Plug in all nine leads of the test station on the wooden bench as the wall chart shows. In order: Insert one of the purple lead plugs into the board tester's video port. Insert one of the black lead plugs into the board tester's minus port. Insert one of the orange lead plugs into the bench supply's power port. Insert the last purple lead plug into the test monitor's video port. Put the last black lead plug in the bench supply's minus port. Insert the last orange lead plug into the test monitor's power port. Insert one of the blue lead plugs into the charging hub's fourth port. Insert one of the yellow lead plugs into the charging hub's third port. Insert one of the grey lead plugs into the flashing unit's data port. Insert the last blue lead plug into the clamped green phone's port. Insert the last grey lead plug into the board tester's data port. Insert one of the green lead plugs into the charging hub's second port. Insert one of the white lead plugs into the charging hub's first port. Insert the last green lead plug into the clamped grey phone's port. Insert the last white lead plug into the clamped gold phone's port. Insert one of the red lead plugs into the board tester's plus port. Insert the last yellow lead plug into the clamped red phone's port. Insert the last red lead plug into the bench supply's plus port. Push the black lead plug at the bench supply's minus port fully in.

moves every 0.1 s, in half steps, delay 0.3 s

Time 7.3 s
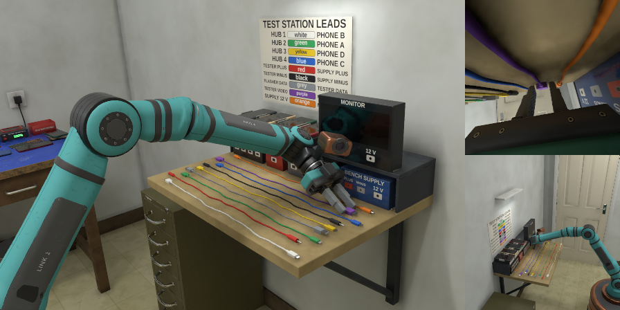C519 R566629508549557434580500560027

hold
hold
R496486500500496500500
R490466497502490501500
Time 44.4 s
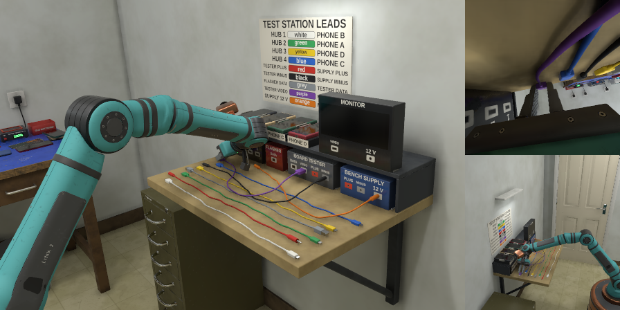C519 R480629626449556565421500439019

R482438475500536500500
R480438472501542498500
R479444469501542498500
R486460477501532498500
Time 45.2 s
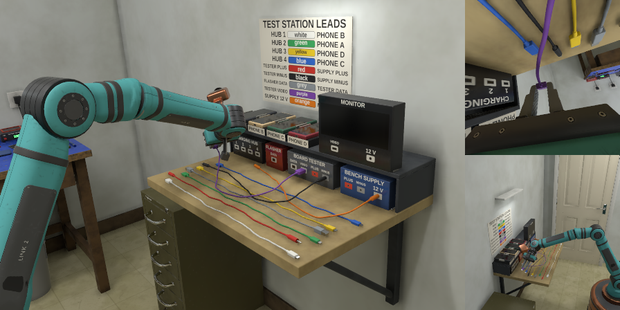C519 R475615620472556578406500466019

hold
hold
R510480487500516500500
R519466476500532500500
R527450467500546500500
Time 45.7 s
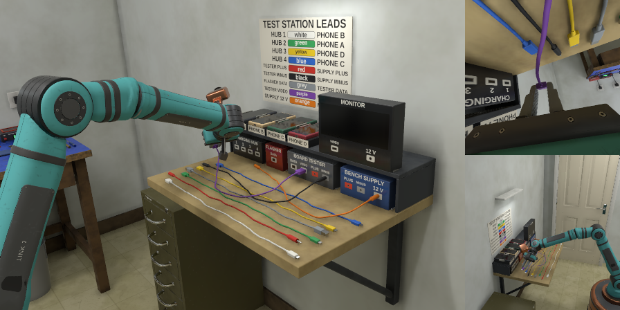C519 R476615620473556578406500467019

R529446464500550500500
R533448464500550500500
R535450461500550500500
R538450455499550497500
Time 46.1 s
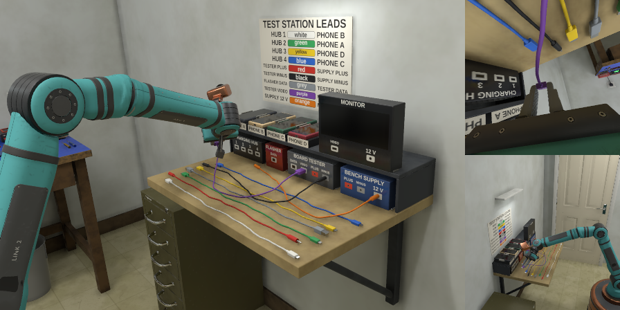C519 R477612618480556581403500477019

R544452447499550497500
R552454433499550497500
R563458419500550500500
R573466402500548500500
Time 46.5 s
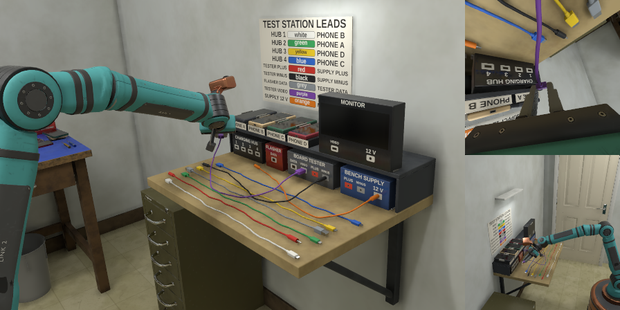C519 R484603611506556583400499508019

R583472389500544500500
R588480380499540497500
R590482377499538497500
R590486377498536499500
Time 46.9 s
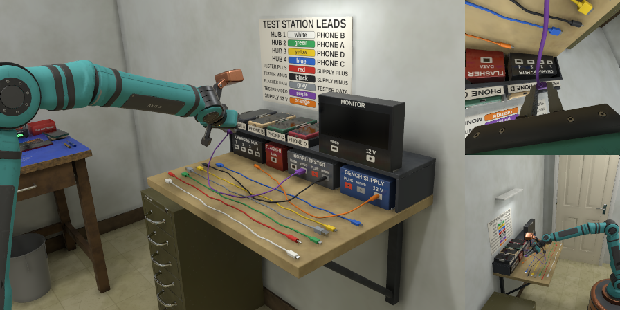C519 R493596599529556578406499535019

R590486377498536499500
R590486377498536499500
R590486377498536499500
R592486378500536500500
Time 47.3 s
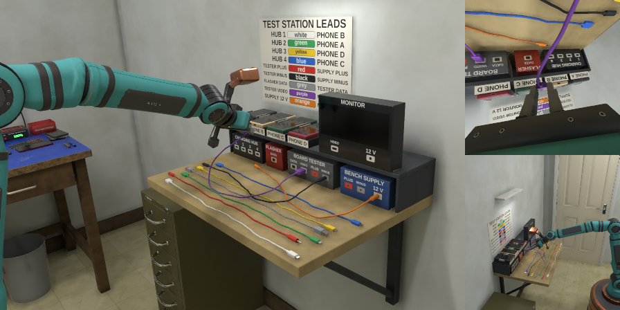C519 R506594582544556571415500553019

R593486381500534500500
R596490390498530499500
R602492400498524499500
R608496418498516499500
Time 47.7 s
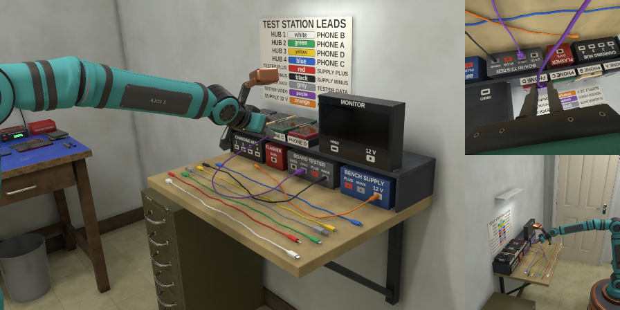C519 R522591560558556559429499570019

R605498434
R576498459
hold
R511496493
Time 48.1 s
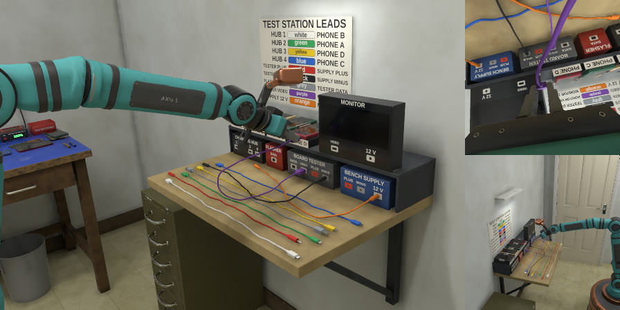C519 R539590543566556550440499580019

hold
hold
hold
hold
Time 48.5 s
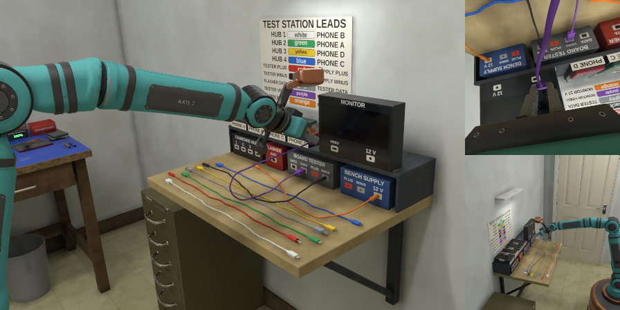C519 R548590538567556549441500581019

hold
R495498501
hold
hold
